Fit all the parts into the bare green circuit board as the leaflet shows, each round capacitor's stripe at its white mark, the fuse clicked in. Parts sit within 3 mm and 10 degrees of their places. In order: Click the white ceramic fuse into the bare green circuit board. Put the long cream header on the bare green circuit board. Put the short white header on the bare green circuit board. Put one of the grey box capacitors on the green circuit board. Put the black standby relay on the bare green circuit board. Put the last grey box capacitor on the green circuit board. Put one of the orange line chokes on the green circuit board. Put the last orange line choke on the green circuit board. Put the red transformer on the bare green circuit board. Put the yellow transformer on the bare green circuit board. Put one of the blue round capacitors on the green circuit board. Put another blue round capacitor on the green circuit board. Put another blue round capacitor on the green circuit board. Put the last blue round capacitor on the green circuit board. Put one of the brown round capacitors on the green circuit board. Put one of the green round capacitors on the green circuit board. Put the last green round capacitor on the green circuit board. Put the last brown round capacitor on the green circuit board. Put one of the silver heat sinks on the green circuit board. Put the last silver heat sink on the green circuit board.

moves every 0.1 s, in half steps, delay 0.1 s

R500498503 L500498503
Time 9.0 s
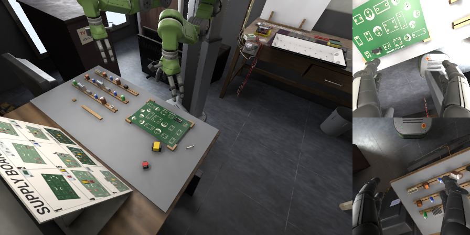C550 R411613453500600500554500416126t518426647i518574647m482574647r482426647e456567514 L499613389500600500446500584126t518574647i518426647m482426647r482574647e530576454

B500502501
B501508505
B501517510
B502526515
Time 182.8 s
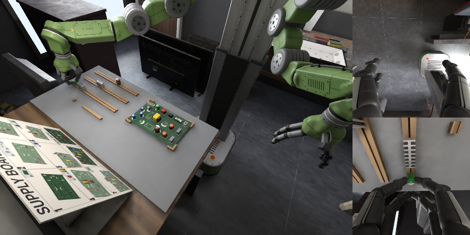C550 R375629417474595518443500418010t519487646i518513645m482504646r482495646e463562432 L609613316500600500418500557126t518574647i518426647m482426647r482574647e613576388

R515450492500488500500
R525454483500478500500
R537466475500466500500
R552480465500452500500
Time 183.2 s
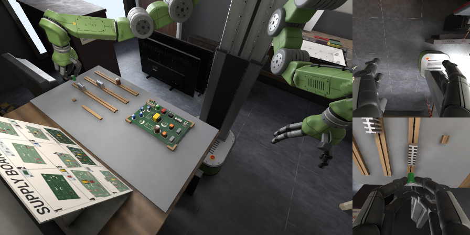C550 R379620414472595514454500411010t519487645i518513645m482504646r482495646e467565433 L609613316500600500418500557126t518574647i518426647m482426647r482574647e613576388

R562492455500440500500
R571498450501432499500
R578500446501426499500
R581500444500422497500
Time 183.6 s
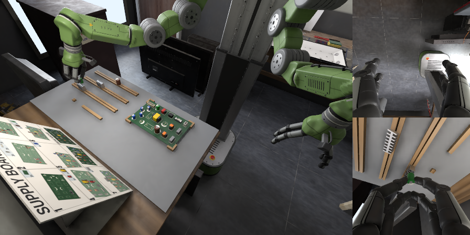C550 R392618404468595501497500400009t519487645i518513645m482504646r482495646e479575434 L609613316500600500418500557126t518574647i518426647m482426647r482574647e613576388

R582502442500420497500
R582500442499422499500
R585500442499422499500
R585500445500422500500
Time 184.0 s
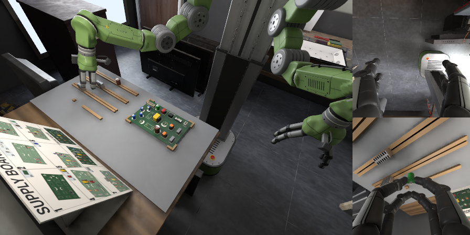C550 R409619392473595484552500414009t519487645i518513645m482504646r482495646e490581436 L610613315500600500418500557126t518574647i518426647m482426647r482574647e613576388

R585502445500422500500
R586502447500422497500
R588500445500420497500
R588500448499420499500
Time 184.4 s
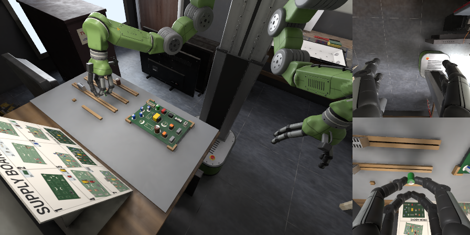C550 R427619380486595473590501456009t519487645i518513645m482504646r482495646e497584436 L610613315500600500418500557126t518574647i518426647m482426647r482574647e613576388

R588500448499422499500
R588500451500422500500
R588500451501422499500
R586498452500422497500
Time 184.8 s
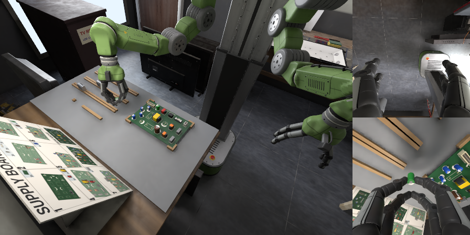C550 R446619369503595470599501512009t519487645i518513645m482504646r482495646e502583434 L610613315500600500418500557126t518574647i518426647m482426647r482574647e613576388

R585498456499424499500
R580498460499428499500
R574500463499434499500
R560506471500444500500
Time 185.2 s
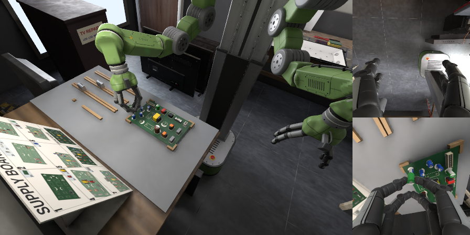C550 R464619360519595476579500562009t519487645i518513645m482504646r482495646e504580429 L610613315500600500418500557126t518574647i518426647m482426647r482574647e613576388

R545514478500458500500
R531522486499472499500
R519528494499484499500
R510528499500492500500
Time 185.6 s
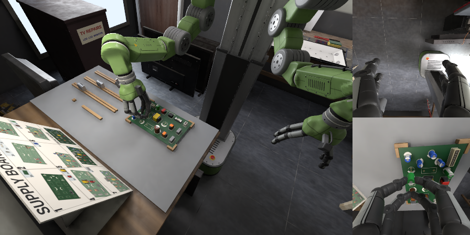C550 R473623355525595482558500581009t519487645i518513645m482504646r482495646e505578425 L610613315500600500418500557126t518574647i518426647m482426647r482574647e613576388

R503520500
R501512501
R500504503
hold
